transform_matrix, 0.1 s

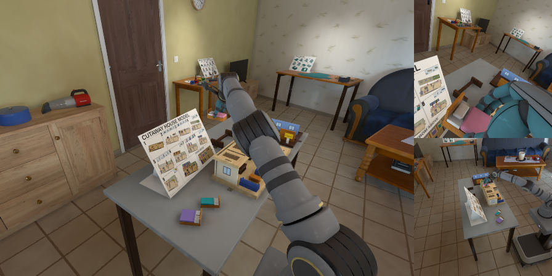R 565 -431 314, 39 5 -92, 12 -99 0, 31, tips 13 16 105, 20 59 105, 6 59 105. Base. Camera 105 294 637, 51 -73 -46, -81 -59 2
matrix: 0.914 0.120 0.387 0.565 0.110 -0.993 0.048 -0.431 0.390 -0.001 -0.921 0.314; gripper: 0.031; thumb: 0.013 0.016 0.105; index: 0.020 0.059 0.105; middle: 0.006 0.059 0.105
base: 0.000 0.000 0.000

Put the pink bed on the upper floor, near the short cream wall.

matrix: 0.915 0.116 0.387 0.562 0.106 -0.993 0.046 -0.432 0.390 -0.001 -0.921 0.313; gripper: 0.016; thumb: 0.015 0.037 0.099; index: 0.019 0.048 0.102; middle: 0.006 0.049 0.101
